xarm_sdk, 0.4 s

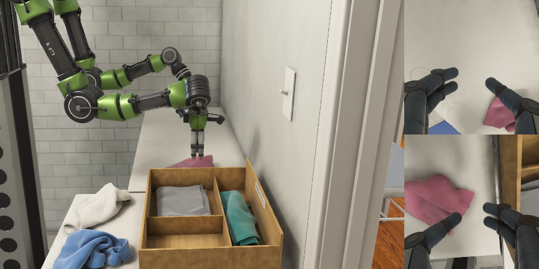R 571 -222 111, 0 5 -100, -7 -100 -5, 30, tips 0 -23 144, 12 24 145, -12 24 145. L 554 140 136, 5 -3 -100, 79 -61 6, 39, tips 0 29 145, 12 -27 147, -12 -28 147. Base. Camera 494 -1484 602, 7 94 -32, 100 -7 1
right.set_servo_cartesian([570.6, -222.5, 111.1, -177.1, 0.0, -4.3])
right.set_gripper_position(205)
right.move_thumb(0.0, -23.0, 144.0)
right.move_index(11.5, 24.5, 145.3)
right.move_middle(-11.5, 24.5, 145.5)
left.set_servo_cartesian([553.9, 139.5, 135.7, 176.8, -0.1, 52.7])
left.set_gripper_position(265)
left.move_thumb(0.0, 28.9, 145.4)
left.move_index(11.5, -27.4, 146.8)
left.move_middle(-11.5, -27.6, 146.9)
base.move(0.0, 0.0, 0.0)

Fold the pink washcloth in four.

right.set_servo_cartesian([574.1, -217.9, 96.4, -176.8, -0.1, 1.3])
right.set_gripper_position(261)
right.move_thumb(0.0, -28.6, 145.0)
right.move_index(11.5, 27.2, 147.1)
right.move_middle(-11.5, 27.2, 147.2)
left.set_servo_cartesian([520.5, 34.2, 120.7, 177.1, 0.1, 45.9])
left.set_gripper_position(267)
left.move_thumb(0.0, 29.0, 145.4)
left.move_index(11.5, -27.5, 146.7)
left.move_middle(-11.5, -27.7, 146.9)
